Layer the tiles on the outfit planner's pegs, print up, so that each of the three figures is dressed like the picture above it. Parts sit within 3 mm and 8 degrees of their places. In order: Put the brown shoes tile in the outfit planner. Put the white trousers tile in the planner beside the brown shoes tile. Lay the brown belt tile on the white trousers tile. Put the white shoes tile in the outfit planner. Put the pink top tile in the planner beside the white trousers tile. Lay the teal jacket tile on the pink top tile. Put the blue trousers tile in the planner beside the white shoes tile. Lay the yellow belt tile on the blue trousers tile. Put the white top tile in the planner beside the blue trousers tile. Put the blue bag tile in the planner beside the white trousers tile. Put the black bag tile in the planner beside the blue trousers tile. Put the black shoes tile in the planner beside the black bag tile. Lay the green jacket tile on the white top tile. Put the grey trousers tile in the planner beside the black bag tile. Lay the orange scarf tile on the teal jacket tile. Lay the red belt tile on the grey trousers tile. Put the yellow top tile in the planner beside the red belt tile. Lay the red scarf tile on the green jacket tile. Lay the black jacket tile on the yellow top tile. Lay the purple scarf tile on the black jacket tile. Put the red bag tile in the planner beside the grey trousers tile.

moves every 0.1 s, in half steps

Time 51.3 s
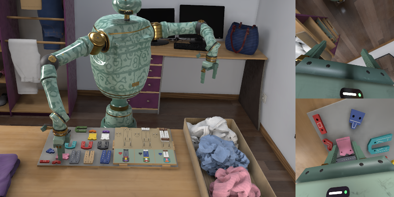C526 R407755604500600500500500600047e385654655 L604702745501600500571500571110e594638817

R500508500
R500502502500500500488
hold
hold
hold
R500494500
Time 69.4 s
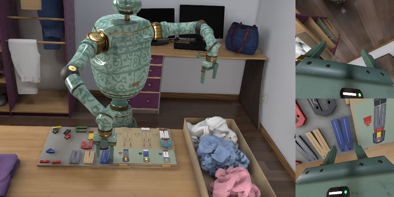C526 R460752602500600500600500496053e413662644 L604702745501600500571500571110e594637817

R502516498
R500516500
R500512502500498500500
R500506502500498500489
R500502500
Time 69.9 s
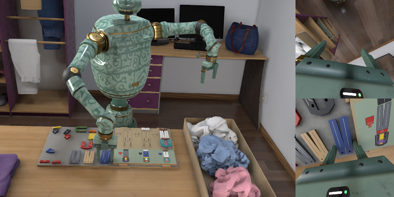C526 R461756601500600500600500497053e415664644 L604702745501600500571500571110e594637817

hold
hold
R498496500
R500474502
R507450508
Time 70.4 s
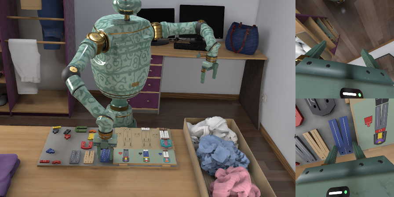C526 R461752601500600500600500497047e414663644 L605703745501600500571500571110e594638817

R530440530
R556446554500498500500e498472494
R577468575500496500500e519482491
R590488588
R595498594502496500500
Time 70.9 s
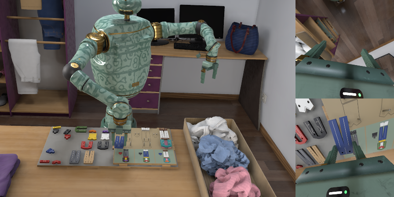C526 R479743619500600500600500499047e415658642 L605702745501600500571500571110e594638817

R595500596
R595500596500496498500
R595500594500496498500
R595500592500496500500
R588504586500496500500
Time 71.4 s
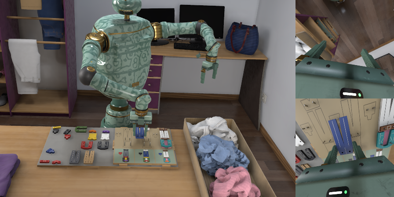C526 R502743642500600500600500502047e435662641 L604702745501600500571500571110e595638817

R563514564
R535522536
R513518515
R502510504
hold
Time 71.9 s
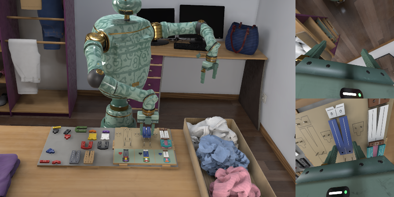C526 R511747652500600500600500503047e445665643 L604702745501600500571500571110e595638817

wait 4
R498500500
hold
R498498500
hold
hold
R500502502500498500500
R500504502500496500500
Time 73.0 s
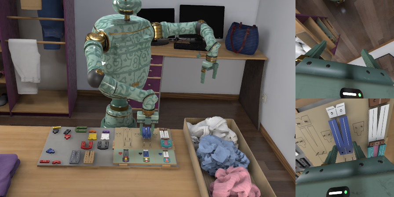C526 R511747652500600500600500503047e445666643 L605703745501600500571500571110e594638817

R498506502e504496500
R498508500
R500514500
R500522500
R500518500
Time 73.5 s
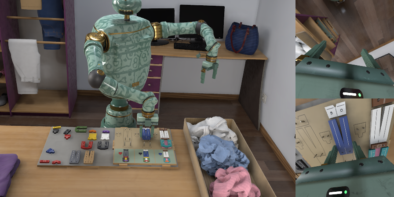C526 R511751652500600500600500505047e446667644 L605703745501600500571500571110e594638817

R500512500
hold
hold
hold
R498500502500500500510
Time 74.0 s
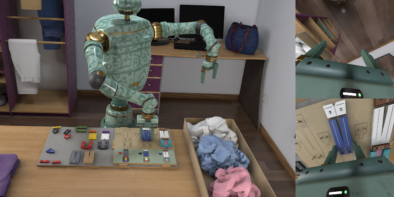C526 R511753652500600500600500505047e446668644 L605703745501600500571500571110e594638817

R498500502500500500507
hold
R500498500
R498486500
R496462500
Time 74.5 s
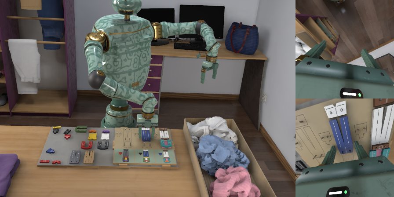C526 R511752652500600500600500505057e446667644 L605703745501600500571500571110e594638817

R472452504500498500500
R431456511500496500500
R397472517500494500497
R377488519500492500500
R369498521502492502500
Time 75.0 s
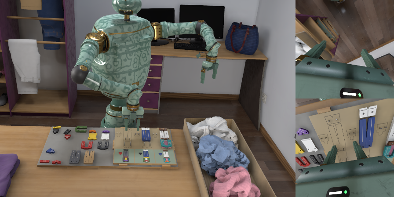C526 R491743655501600499600499509051e425660641 L604703745501600500571500571110e594638817

R367500523502492502500
R365500524500492502500
R365500524500492502500
R367500523500492502500
R369500521502492502500
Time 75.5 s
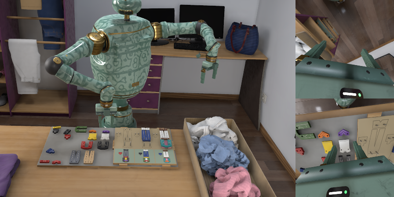C526 R452743661500600500598500518051e392654651 L604703745501600500571500571110e594638817

R369500521502492500500
R369498523500492500500
R369498523500492502500e414444592
R369500521500492502500e427446599
R369500523500492502500
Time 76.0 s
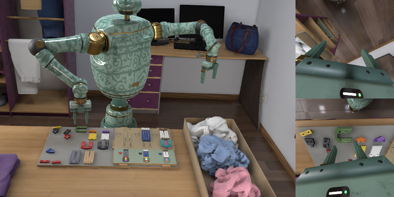C526 R420743666500600500597500524051e367640675 L604703745501600500571500571110e594638817

R369498523500492502500
R371504521502492500500e473446578
R375512521502492500500
R403526517500492502500
R444540508
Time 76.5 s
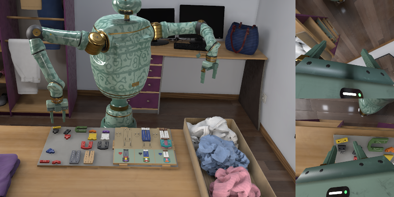C526 R386747671500600500595500532051e360628692 L604702745501600500571500571110e594638817

R478538504
R494520500500500500500
R500506500
hold
hold
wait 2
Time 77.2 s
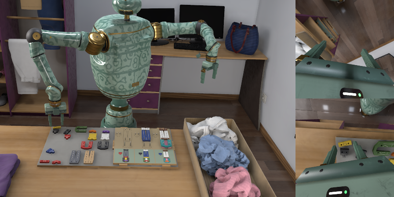C526 R385752671500600500595500532051e360631690 L604702745501600500571500571110e594638817

hold
R502500502
hold
hold
hold
R498510500
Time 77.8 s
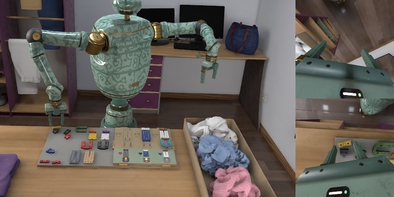C526 R385752672500600500595500532051e360631690 L604702745501600500571500571110e594638817

R498522500
R500522500
R500516500
hold
R498502502500500500487
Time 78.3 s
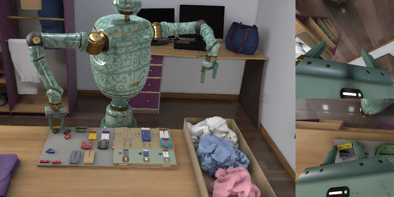C526 R385756671500600500595500532050e360635687 L604702745501600500571500571110e594638817

hold
hold
hold
R500496500
R502474500e495482518
R510450499500494500500
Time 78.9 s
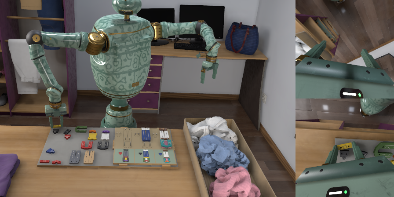C526 R385752671500600500595500532044e360633689 L604702745501600500571500571110e594638817

R538440493500476500500
R571444485500454500500
R605466477500434500500
R624490473500420500500e525540428
R632500473500414500500e536558413
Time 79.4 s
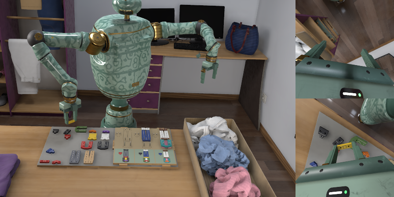C526 R410743667499600500564500577044e364631681 L604703745501600500571500571110e594638817

R634500473500414500500e546566411
R634500472500414498500
R632500473500414498500
R630500473500416500500
R632500473500416500500
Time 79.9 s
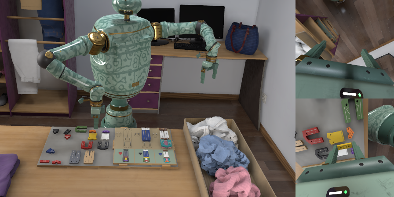C526 R446743660500600500488500599044e381650658 L604702745501600500571500571110e595637817

R632500473500414500500
R631500475500414500500
R631498475500416498500e613540454
R630498473500416498500e618528462
R630500473500414500500
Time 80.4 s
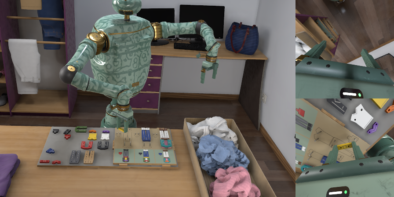C526 R478743653499600500425499566044e411663644 L604703745501600500571500571110e595638817

R631500475500414498500
R627500475500418498500
R617504476500424498500
R583516482498446498500
R545524489498470498500
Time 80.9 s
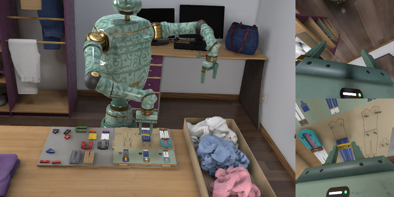C526 R510745647499600500400499500044e440669643 L605703745501600500571500571110e594638817

R516520495498486498500
R502510498
hold
hold
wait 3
R496500500
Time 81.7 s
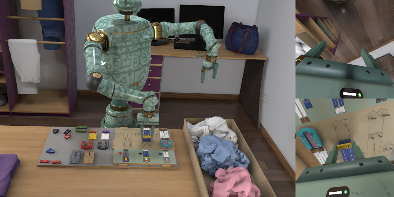C526 R512747647500600500400500496044e443670644 L605703745501600500571500571110e594638817

hold
hold
hold
R500500502
R500502504
R500506502
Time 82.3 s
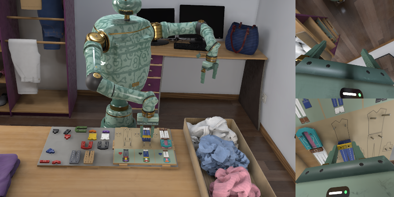C526 R511748647500600500400500496044e442671644 L605703745501600500571500571110e594638817

R500510500
R500514500
R498516502
R498510502
hold
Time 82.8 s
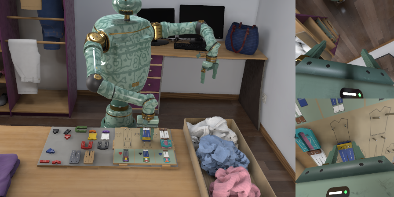C526 R511751647500600500400500496044e443672645 L605703745501600500571500571110e594638817

R500500500
hold
R500500500500500500510
R500500500500500500507
hold
hold
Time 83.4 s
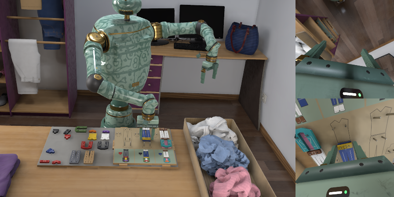C526 R511751647500600500400500496051e443673645 L605703745501600500571500571110e594638817

R498494500
R496476500
R486460501
R448462508
R409472512500500500496
